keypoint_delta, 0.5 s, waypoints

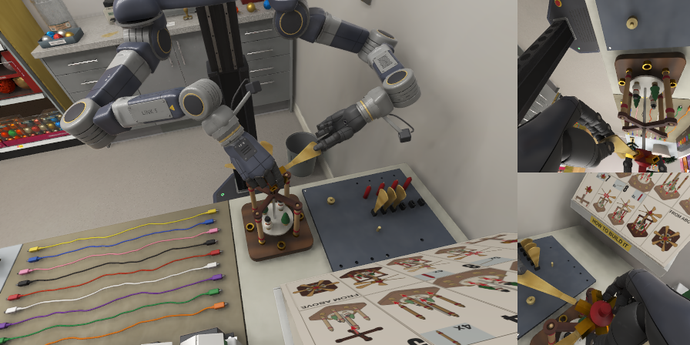R -13 463 385, 24 95 18, 57 1 -82, 34, tips 15 13 125, 15 80 125, 6 43 74, -10 41 66, -21 39 60. L 109 462 471, -85 7 -52, 24 -83 -51, 0, tips 15 -40 124, 24 -53 126, 7 -54 125, -10 -43 56, -22 -42 51. Base. Camera 708, -7 76 65, 100 9 0

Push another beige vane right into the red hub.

R502500501503499496498499504t500500500i500500500m500500500l500499500 L492501495499501501499500501t502487495i498508497m499506497r500500500l500500500 B500500500
